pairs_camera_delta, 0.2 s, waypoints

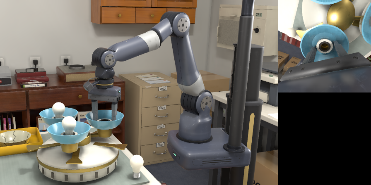R -127 95 1297, -2 97 25, -95 -10 31, 63. Base. Camera 606, 2 -97 -25

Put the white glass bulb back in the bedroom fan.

position x=+10 y=-37 z=-18 rotation rx=+0.3 ry=-9.2 rz=-2.4 grip=+7
